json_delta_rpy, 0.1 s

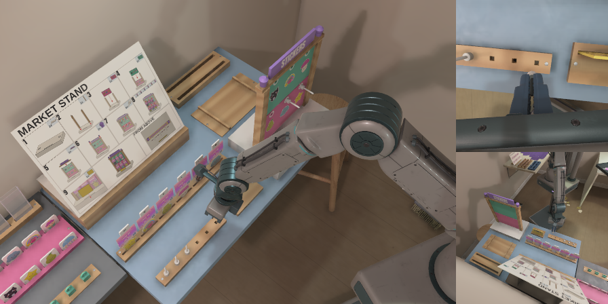R 477 434 89, 13 13 -98, 59 -80 -3, 4. Base. Camera -56 643 1218, 52 -23 -83, -40 -92 1

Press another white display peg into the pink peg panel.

{"arm": {"position": {"x": 6.8, "y": -20.3, "z": 4.0}, "rotation": {"roll": 2.1, "pitch": -3.0, "yaw": 2.1}, "grip": 0.00}}
